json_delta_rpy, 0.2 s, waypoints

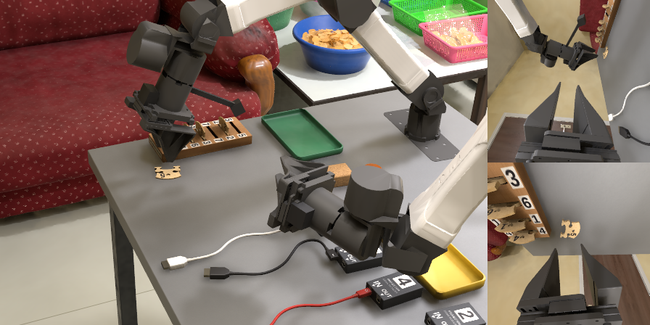R 574 -318 52, 41 -6 -91, -13 98 -12, 42. L 459 -65 141, 43 -90 8, 21 1 -98, 28. Camera 890 871 797, -31 -79 -53, -94 35 2

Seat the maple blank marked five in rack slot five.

{"right": {"position": {"x": -1.5, "y": -3.6, "z": 7.8}, "rotation": {"roll": -2.7, "pitch": 5.7, "yaw": 15.7}, "grip": 0.83}}
